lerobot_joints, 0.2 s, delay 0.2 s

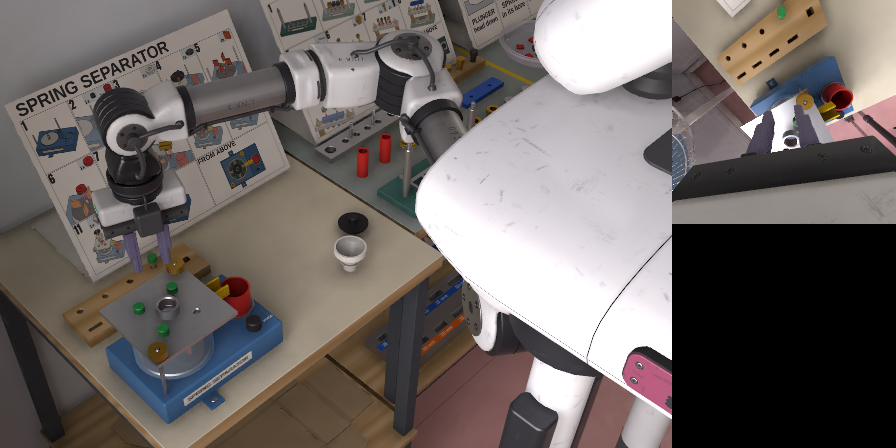R joints 33 100 -88 103 -80 89 88, 714 160 162, 0 0 -100, -31 -95 0, 29. Torso joints 640. Base. Camera -70 582 989, 53 -53 -67, -70 -71 0
{"j1.pos": 33.4, "j2.pos": 100.0, "j3.pos": -88.5, "j4.pos": 102.8, "j5.pos": -79.7, "j6.pos": 89.1, "j7.pos": 87.5, "grip.pos": 26, "t1.pos": 640.0, "forward.pos": 0.0, "left.pos": 0.0, "turn_left.pos": 0.0}

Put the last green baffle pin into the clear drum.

{"j1.pos": 32.4, "j2.pos": 96.3, "j3.pos": -91.8, "j4.pos": 87.4, "j5.pos": -83.6, "j6.pos": 88.1, "j7.pos": 61.8, "grip.pos": 26, "t1.pos": 640.0, "forward.pos": -0.1, "left.pos": 0.1, "turn_left.pos": 0.0}
